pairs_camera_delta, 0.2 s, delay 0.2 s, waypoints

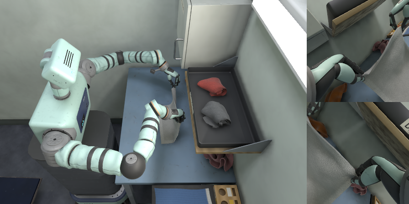R 135 93 1064, 25 57 78, 94 -33 -6, 0, tips 12 30 105, 18 43 106, 4 42 106. L 125 -98 1219, 15 82 55, -93 -7 36, 0, tips 11 -30 105, 18 -43 106, 3 -42 106. Base. Camera 1072, -2 -63 -77

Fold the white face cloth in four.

R: position x=+29 y=+13 z=+18 rotation rx=+0.4 ry=+0.9 rz=-1.2 thumb thumb_x=+7 thumb_y=+39 thumb_z=-23 index index_x=-2 index_y=-24 index_z=-14 middle middle_x=+1 middle_y=-15 middle_z=-10 | L: position x=+30 y=+14 z=+18 rotation rx=+0.5 ry=-0.6 rz=-0.3 thumb thumb_x=+6 thumb_y=-39 thumb_z=-24 index index_x=-3 index_y=+25 index_z=-15 middle middle_x=+1 middle_y=+13 middle_z=-8 | base forward=+1 left=+0 turn_left=+0.0
